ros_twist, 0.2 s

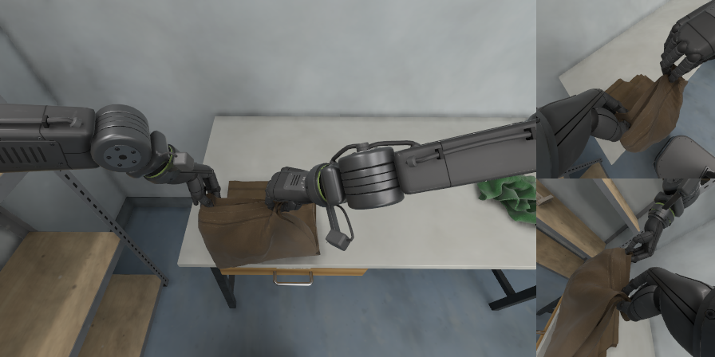R 406 -25 1111, 24 5 -97, 35 93 14, 0, tips 14 37 103, 19 51 106, 0 47 106, -10 41 102, -23 42 92. L 406 110 1110, -40 -24 -88, -90 31 32, 0, tips 9 -44 100, 18 -50 106, 1 -51 106, -11 -43 102, -24 -44 92. Base. Head 0 49. Camera 140 0 1503, 65 0 -76, 0 -100 0

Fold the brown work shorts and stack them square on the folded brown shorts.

right_twist: {linear: {x: -0.022, y: 0.000, z: 0.008}, angular: {x: 0.00, y: -0.02, z: 0.00}}
right_gripper: {position: 0.000}
right_thumb: {thumb_x: 0.000, thumb_y: 0.000, thumb_z: 0.000}
right_index: {index_x: 0.000, index_y: 0.000, index_z: 0.000}
right_middle: {middle_x: 0.000, middle_y: 0.000, middle_z: 0.000}
right_ring: {ring_x: 0.000, ring_y: 0.000, ring_z: 0.000}
right_little: {little_x: 0.000, little_y: 0.000, little_z: 0.000}
left_twist: {linear: {x: -0.022, y: 0.000, z: 0.008}, angular: {x: 0.00, y: -0.02, z: 0.00}}
left_gripper: {position: 0.000}
left_thumb: {thumb_x: 0.000, thumb_y: 0.000, thumb_z: 0.000}
left_index: {index_x: 0.000, index_y: 0.000, index_z: 0.000}
left_middle: {middle_x: 0.000, middle_y: 0.000, middle_z: 0.000}
left_ring: {ring_x: 0.000, ring_y: 0.000, ring_z: 0.000}
left_little: {little_x: 0.000, little_y: 0.000, little_z: 0.000}
cmd_vel: {linear: {x: -0.004, y: 0.000}, angular: {z: 0.00}}
head: {pan: 0.00, tilt: 0.00}
